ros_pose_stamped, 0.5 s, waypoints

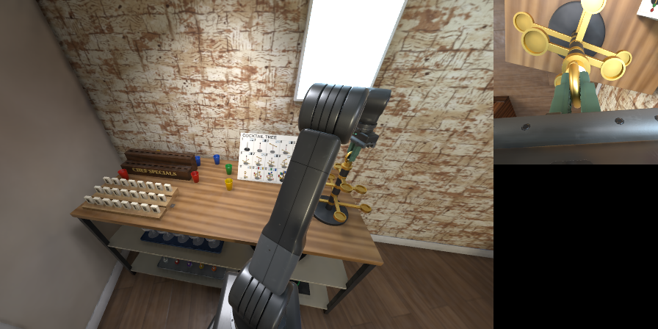R 544 -327 1117, -1 0 -100, 95 32 -1, 9. Base. Head 9 36. Camera -81 12 1487, 80 12 -58, 15 -99 0
pose: {position: {x: 0.5445, y: -0.3274, z: 1.1171}, orientation: {x: -0.584, y: -0.811, z: 0.003, w: 0.002}}
gripper: {position: 0.0095}
base: {forward: 0.0000, left: 0.0000, turn_left: 0.000}
head: {pan: 0.149, tilt: 0.620}

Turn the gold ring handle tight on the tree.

pose: {position: {x: 0.5447, y: -0.3276, z: 1.1181}, orientation: {x: -0.676, y: -0.737, z: 0.003, w: 0.004}}
gripper: {position: 0.0000}
base: {forward: 0.0000, left: 0.0001, turn_left: 0.000}
